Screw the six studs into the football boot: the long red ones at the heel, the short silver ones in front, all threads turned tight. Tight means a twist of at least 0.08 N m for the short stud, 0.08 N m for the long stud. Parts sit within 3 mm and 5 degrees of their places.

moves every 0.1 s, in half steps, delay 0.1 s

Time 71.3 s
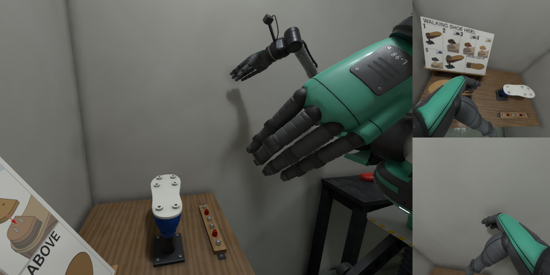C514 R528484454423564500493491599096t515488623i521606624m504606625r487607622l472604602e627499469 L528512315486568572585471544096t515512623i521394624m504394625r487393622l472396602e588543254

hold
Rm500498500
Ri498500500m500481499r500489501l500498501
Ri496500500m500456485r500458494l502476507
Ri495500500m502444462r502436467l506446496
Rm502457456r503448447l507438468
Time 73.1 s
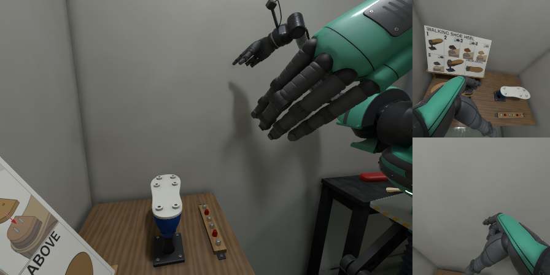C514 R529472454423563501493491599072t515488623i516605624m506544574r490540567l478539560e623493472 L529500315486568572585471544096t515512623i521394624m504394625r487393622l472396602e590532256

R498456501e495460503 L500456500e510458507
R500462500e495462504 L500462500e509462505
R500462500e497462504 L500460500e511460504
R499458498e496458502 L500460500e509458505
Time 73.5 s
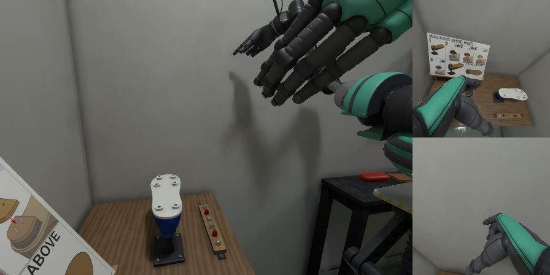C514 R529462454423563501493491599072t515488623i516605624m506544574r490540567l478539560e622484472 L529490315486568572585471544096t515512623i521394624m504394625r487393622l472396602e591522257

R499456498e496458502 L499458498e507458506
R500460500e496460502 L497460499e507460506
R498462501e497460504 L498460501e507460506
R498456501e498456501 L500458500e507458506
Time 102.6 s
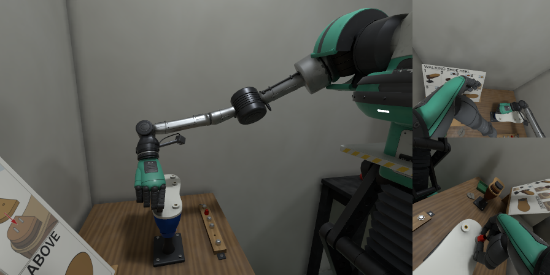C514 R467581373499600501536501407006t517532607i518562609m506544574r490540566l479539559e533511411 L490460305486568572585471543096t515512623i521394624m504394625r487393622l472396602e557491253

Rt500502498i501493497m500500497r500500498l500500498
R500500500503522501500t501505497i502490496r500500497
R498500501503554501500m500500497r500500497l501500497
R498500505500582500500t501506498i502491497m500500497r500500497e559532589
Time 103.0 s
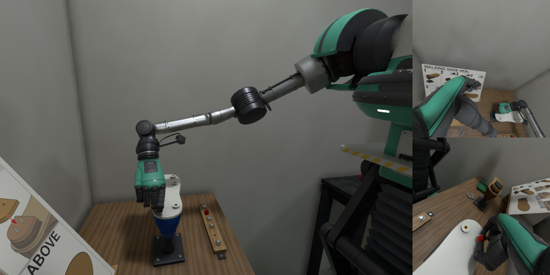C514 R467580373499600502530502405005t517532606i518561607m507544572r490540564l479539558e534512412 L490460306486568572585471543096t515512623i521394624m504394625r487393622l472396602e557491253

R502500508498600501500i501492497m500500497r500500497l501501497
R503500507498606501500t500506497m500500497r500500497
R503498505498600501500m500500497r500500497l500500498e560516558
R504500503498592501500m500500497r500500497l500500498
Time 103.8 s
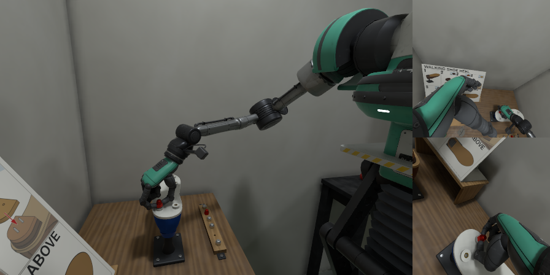C514 R467580373500600502414501449003t518533605i518560608m507544565r491540558l479540552e555522435 L490460306486568572585471543096t515512623i521394624m504394625r487393622l472396602e557491253

R504500500501614502500m500501499r499501499l500501499
R504500500501618502500
R504500500501620502500
R504500498503620501500r500502499e471516386
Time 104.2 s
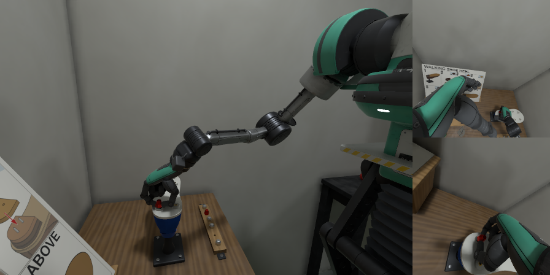C514 R468580373500600500404500528004t518533606i518560608m507545563r490541557l478541551e559533420 L490460306486568572585471543096t515512623i521394624m504394625r487393622l472396602e557491253

R503500496503612501500
R501500497503598501500
R501498497502574499500t500503499i501495498
R502498499502538499500t500501500i500499500r500499500
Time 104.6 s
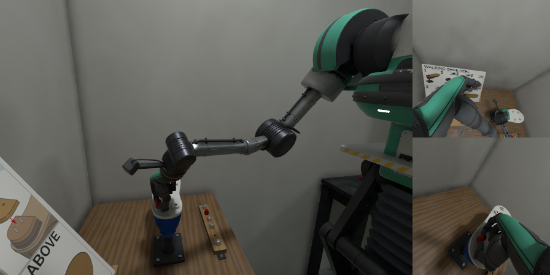C514 R468580373499600500454499589004t518533606i518560608m507545563r490543556l478541551e552534397 L490460306486568572585471543096t515512623i521394624m504394625r487393622l472396602e557491253

R500498500500498500500t500499500i500501500
R501500502500460500500t501498500i500501500
R502500504500428500500t501497501i500502500e528518575
R500500504500402500500t501497501i500502499
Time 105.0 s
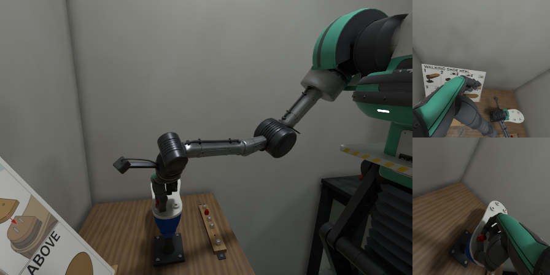C514 R468580373499600501457499590006t518532606i518562608m507545563r490542556l478541551e552534396 L490460306486568572585471543096t515512623i521394624m504394625r487393622l472396602e557491253

R497500504500388500500t499495500i499505499m500499503r500499502l500499501
R496500502500384500500m500499507r500499506l500499503e527482613
R498498501497384499500t499498500m500498507r500499506l500498506
R500498500497382499500m500500506
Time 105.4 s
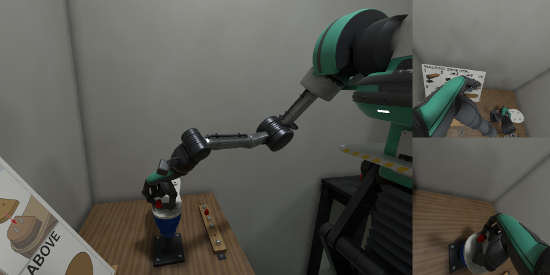C514 R468580373500600502406499533013t518527606i517566608m507544566r490541558l478541552e558534418 L490460306486568572585471543096t515512623i521394624m504394625r487393622l472396602e557491253

R497498499498386501500t500501500m500500505r500500502
R496496500498396501500i500499500r500500502l501500502
R496496500496404500500r500500502
R496498500496408497500m499501502r500500502l501500502e460456510
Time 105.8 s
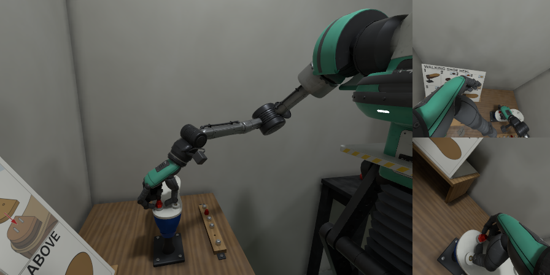C514 R468580373499600503412501452013t517527606i517567608m507543573r490540563l478539557e556524434 L490460306486568572585471543096t515512623i521394624m504394625r487393622l472396602e557491253

R495498498497410499500r500500502l500500502
R496498497497408499500m499501502
R498498496497400499500m500500501
R498496496499396498500t500503500i500497500
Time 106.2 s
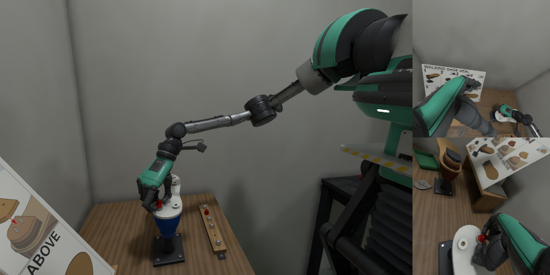C514 R467581373499600503462502408012t517528606i517567608m506544574r490540565l479539559e548518432 L490460306486568572585471543096t515512623i521394624m504394625r487393622l472396602e557491253

R500498496499404498500t500505500i501495500m501500500
R500496496499422498500
R501496497499456498500i501495500
R502496499502484499500i500500499
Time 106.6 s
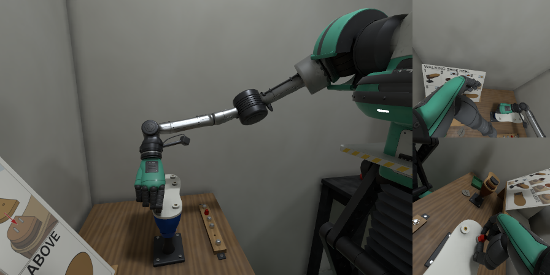C514 R467581373499600502529502404007t517531606i518563608m506544575r490540566l479539560e534512414 L490460306486568572585471544096t515512623i521394624m504394625r487393622l472396602e557491253

Rt500498499i500498499
R501498502500500500500t500502498i500496498m500500497r500500498l500500498
Rt501505497i501493497r500500497l501500497
Rm500500497
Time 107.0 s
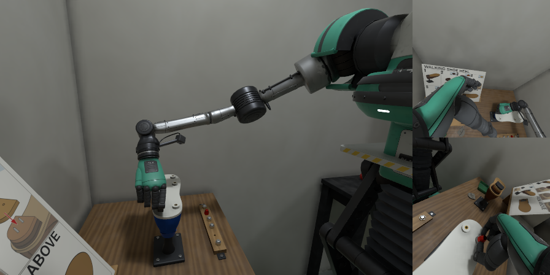C514 R467580373499600502536502407006t517531606i518561607m507544574r490540565l479539559e533511411 L490460306486568572585471543096t515512623i521394624m504394625r487393622l472396602e557491253

R500500500500508500500t501506498i502492497m500500497r500500497l501501497
R499502503500536500500m500500497r500500497
R499502503500568500500i501492497m500500497l500500498
R500502504500592500500t500507497m500500497r500500497l500500498
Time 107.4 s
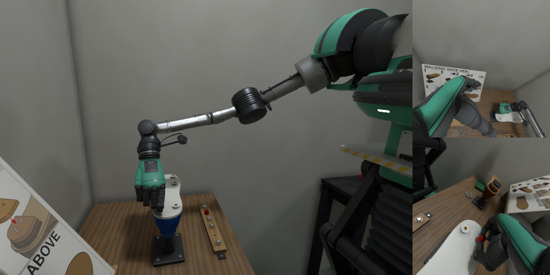C514 R467580373499600502525502403005t518532606i519560607m507544570r490540561l479540556e535513415 L490460305486568572585471543096t515512623i521394624m504394625r487393622l472396602e557491253

R503504505500604500500m500500497l500500498e567520590
R502504504500602500500e560512571
R502504504500596500500t500506497m500500497r499501498l500501498
R503504501498592501500
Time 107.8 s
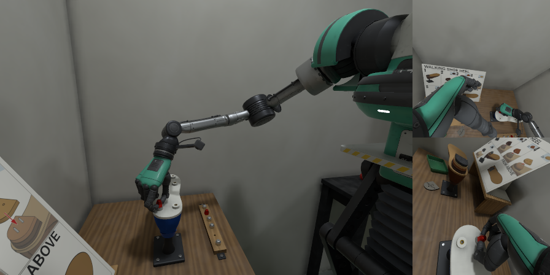C514 R467580373500600502456502410004t518533606i518561608m507544566r491540559l479540553e548518432 L490460306486568572585471543096t515512623i521394624m504394625r487393622l472396602e557491253

R503504501499590503500e537526509
R503504501501590502500m500501498r500501499l500501499
R503504501500600500500
R503504501500610500500
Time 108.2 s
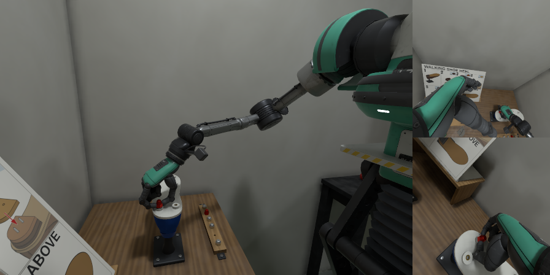C514 R467580373500600501410500457004t518533606i518561608m507544564r490541557l478541552e556523435 L490460306486568572585471543096t515512623i521394624m504394625r487393622l472396602e557491253

R502504499502616499500r500501499
R502502499502618499500
R502502499503620501500
R502504499503618501500
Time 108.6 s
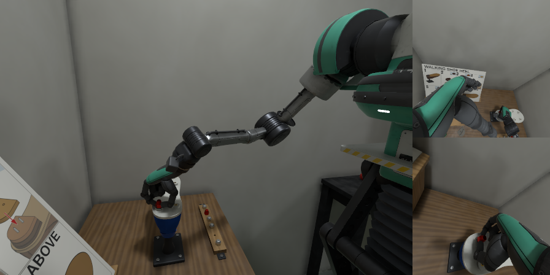C514 R468580373500600500408500538005t518533606i518561608m507545563r490542556l478542551e557533418 L490460306486568572585471543096t515512623i521394624m504394625r487393622l472396602e557491253

R501502497502606499500e462492394
R501502497502588499500t500505498i501493497
R502502499502556499500t500502499i501497499
R500502500502520499500t500499500i500501500
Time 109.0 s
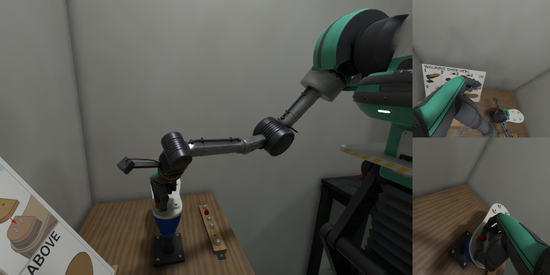C514 R468580373499600500461499592005t517533606i518560608m507545563r490542556l478542551e550533396 L490460306486568572585471543096t515512623i521394624m504394625r487393622l472396602e557491253

R500502500500478500500
R501502502500442500500t500497501i499502500
R499502503499412498500t500497501i499502500
R499500503499394498500t500495500i500504500e533502608
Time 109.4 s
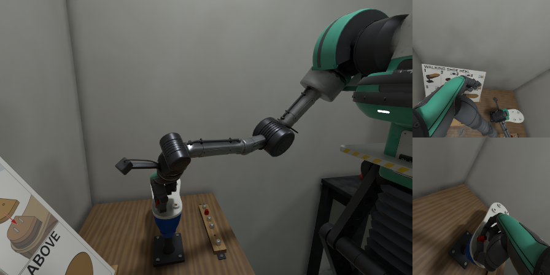C514 R468580373499600501451498587007t518531606i518562608m507545563r490542556l478542551e552534399 L490460305486568572585471543096t515512623i521394624m504394625r487393622l472396602e557491253

R501500502500386500500
R500500500500382500500t500497499
R499500498499382498500t500500499i500501500m500499505r500498503l500500502e510456601
R499498498497384499500t500501500m500498507r500498506l500499503
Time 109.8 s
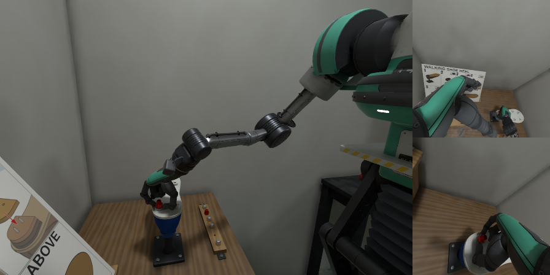C514 R468581373500600502403499523014t518526606i518566608m507545563r490542556l478542551e558532422 L490460306486568572585471543096t515512623i521394624m504394625r487393622l472396602e557491253

R496496502496392500500m500498508r500498506
R496496502496402500500m499500506r500500503l501498505
R496496500497410499500m499501505r500500502
R497498499497412499500m500500503r500500502l500500503
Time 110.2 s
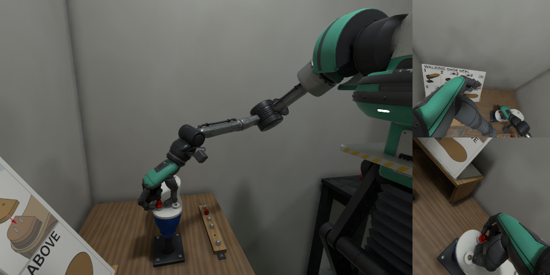C514 R468581373500600502416501446012t518527606i518566608m507543571r490540562l478540555e555521435 L490460306486568572585471543096t515512623i521394624m504394625r487393622l472396602e557491253

R497498499497414499500m500500502l500500502
R497498499497408499500r500500502
R496498497497398499500r500500502
R497498495497396499500t500505500i500495499r500500502l501499501
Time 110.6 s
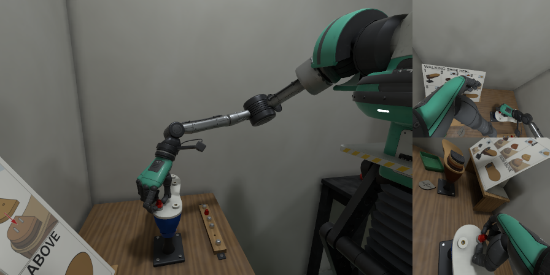C514 R467581374500600503467502406012t518527606i518566608m506543574r490540564l478540558e546517431 L490460306486568572585471543096t515512623i521394624m504394625r487393622l472396602e557491253

R500498496500408500500
R501496497502432499500i501495500
R500496500502466499500t500502500i500498500
Ri500501500
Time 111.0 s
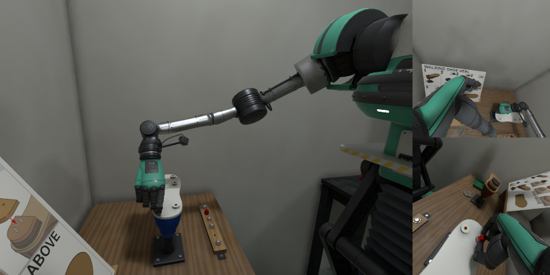C514 R467581373499600502531502405006t518531606i518563608m506543574r490540566l479539560e534512413 L490460306486568572585471543096t515512623i521394624m504394625r487393622l472396602e557491253

Rt500499499i500498498
Rt500502498i501494497m500500498r500500498l500501498
Rt501506497i502490496m500500497r500500497l500500497
Rm500500497l501500497
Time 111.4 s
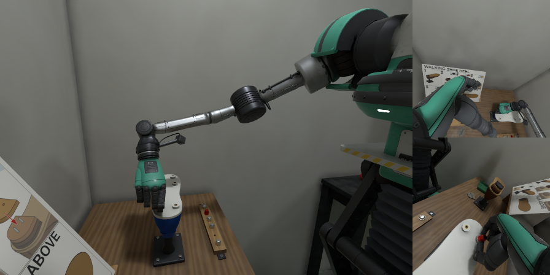C514 R467581373499600502535502406006t518532606i518562607m506543574r490540566l479539559e533511411 L490460306486568572585471543096t515512623i521394624m504394625r487393622l472396602e557491253

R500500500500502500500m500500497r500500497l501500497
R501500502500528500500t500506498m500500497r500500497
R500500504500562500500m500500497l500500498e545526576
R501502506500588500500m500500497r500500497l500500498
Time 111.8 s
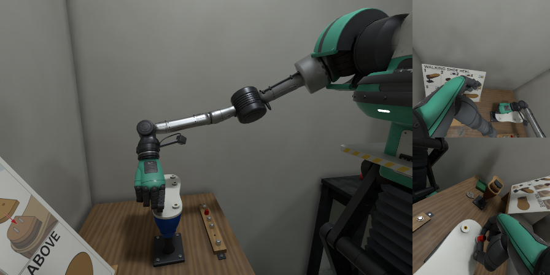C514 R467581373499600502527503404004t518532606i519560608m506543569r490540562l479539555e534512414 L490460305486568572585471543096t515512623i521394624m504394625r487393622l472396602e557491253

R501502506500604500500t500506497m500500497l500500498
R503502505498602501500
R504502503498594501500m500500497r500501498l500501498
R504502503498588501500e540512534
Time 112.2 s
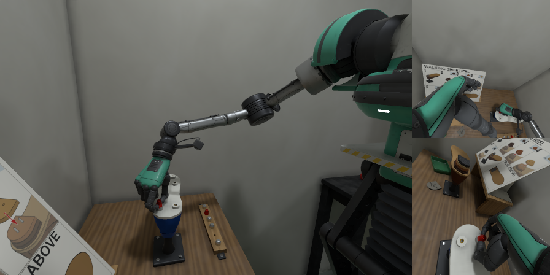C514 R467580373500600502459502409004t518533606i519561608m506543566r491540559l479539553e547517432 L490460306486568572585471543096t515512623i521394624m504394625r487393622l472396602e557491253

R505502502501586502500
R504502500501588502500m500501499r499501499l500501499
R504502500500594500500
R504502500500604500500
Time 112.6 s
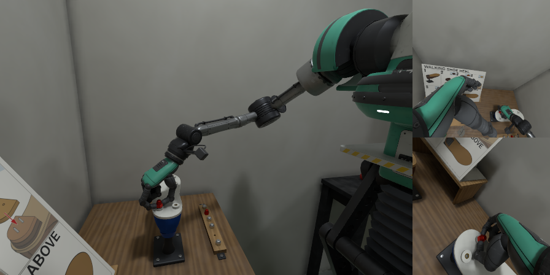C514 R467580373500600501412501452004t518533606i519561608m506543564r490541557l479541552e554520436 L490460306486568572585471543096t515512623i521394624m504394625r487393622l472396602e557491253

R504502498501614502500m500501499r500501499l500501499
R504502498503618501500
R504500498502618499500
R501500497502618499500
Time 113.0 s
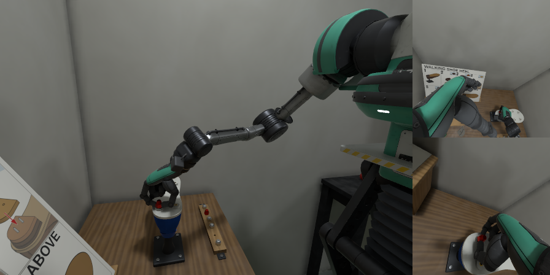C514 R468580373500600500405500530005t518533606i519561608m506545563r490542556l478542551e556531422 L490460306486568572585471543096t515512623i521394624m504394625r487393622l472396602e557491253

R501500497503610501500
R503500496503596501500
R501500497502570499500t501503498i500495498r500501500
R501500497502534499500t500501500i500499500r500501500
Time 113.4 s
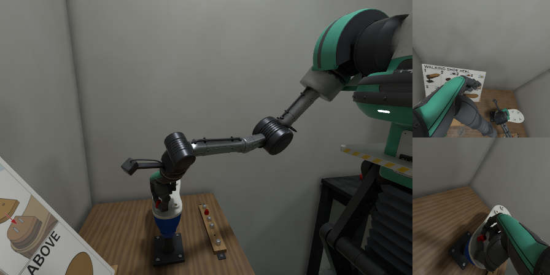C514 R468580373499600500456499590005t518533606i519561608m506545562r490542556l478542550e550533399 L490460306486568572585471543096t515512623i521394624m504394625r487393622l472396602e557491253

R500500500500494500500t500499500i500501500r500499500
R500500500500456500500t500498501i500502500r500499500e514508549
R501500502500424500500t500497500i500502500
R499500503499400498500t500496500i500502499
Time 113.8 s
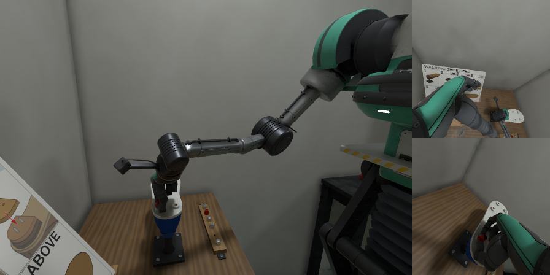C514 R468580372499600501455499590007t518532606i518562608m506545562r490542556l478542550e550533399 L490460306486568572585471543096t515512623i521394624m504394625r487393622l472396602e557491253

R499500503499388498500t500496500i500503499
R499500503500384500500e525476614
R500500500498382501500t500499500m500499505r500499504l500500503
R500498500497382499500m500499506l500499503
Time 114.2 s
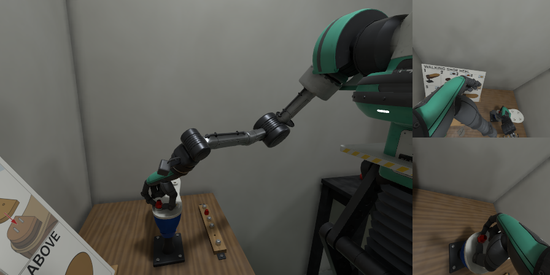C514 R468581373500600502405499531013t518527606i518566607m506545562r490542556l478542550e556531421 L490460306486568572585471543096t515512623i521394624m504394625r487393622l472396602e557491253

R497496499497388499500i499501500m500500507r500499507l501498506
R494496501496400500500m500500506l500499503
R494498501496408500500m500500505r500500504e470450525
R496496500497412499500m500499504l500500502
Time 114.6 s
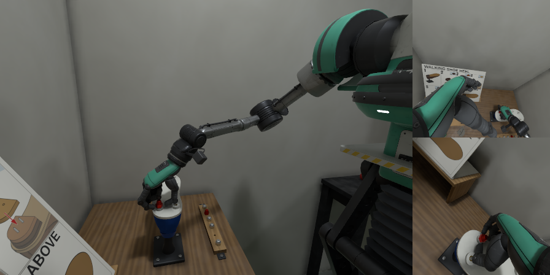C514 R468581373500600502413501452013t518527606i518567607m506544570r490540563l479540556e554521436 L490460306486568572585471543096t515512623i521394624m504394625r487393622l472396602e557491253

R496496500497414499500m500500503r500500502
R497498499497410499500
R496498497497402499500l500500501
R497498495497396499500t500503500i500498500m500500501r500500501l501499502
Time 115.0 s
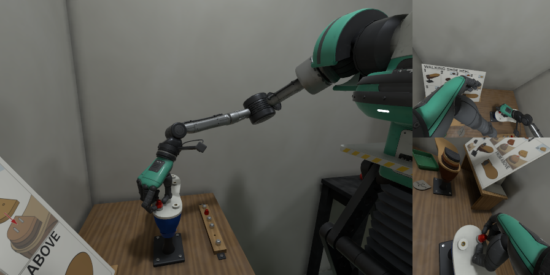C514 R467581374500600503460503408013t518527606i517567607m506544574r490540565l478540558e547516433 L490460306486568572585471543096t515512623i521394624m504394625r487393622l472396602e557491253

R499498494498402501500t500505500i501496500
R500498496500418500500
R499496498502452499500i501496500
Ri500496500
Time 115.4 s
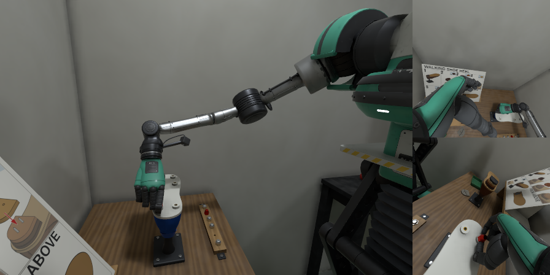C514 R467581373499600501528502404007t518531606i518564607m506543574r490540566l479539559e534512414 L490460306486568572585471544096t515512623i521394624m504394625r487393622l472396602e557491253

Rt500496500i500496501
R503500501500500500500t500498500i499500500
R501500502t500501499i500498499m500500499r500500499
Rt500506498i501496497m500500497r500500497l500500498
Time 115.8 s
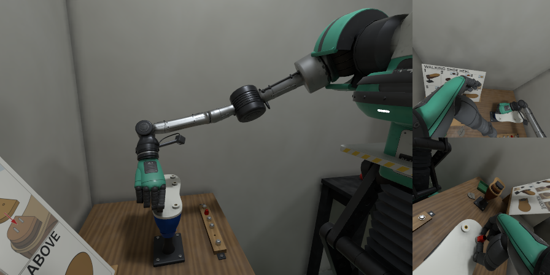C514 R467581373499600502536502407008t518529606i518561608m506543574r490540566l479539559e532510411 L490460306486568572585471543096t515512623i521394624m504394625r487393622l472396602e557491253

Rt500508497i501493497l500500497
R500500500500506500500m500500497r500500497
R501498502500532500500t500506498i501493497m500500497r500500497l501500497
R499500503500564500500t501507498m500500497r500500497
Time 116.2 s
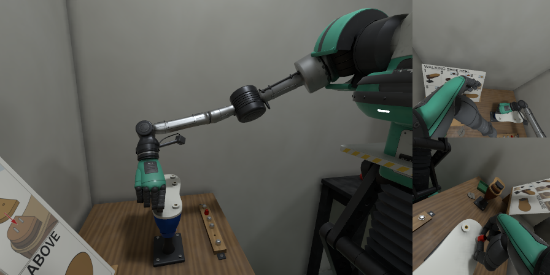C514 R467581373499600502534502406004t518532606i518561607m506543571r490540563l479539557e533511412 L490460306486568572585471543096t515512623i521394624m504394625r487393622l472396602e557491253

R500500504500590500500t501507497i501492496m500500497r500500497l501501498e559524594
R500500504500604500500m500500497r500500497l500500498
R502500504498602501500i501492497m500500497l500500498
R504500503498592501500m500500497r500501497l500500498e549508552
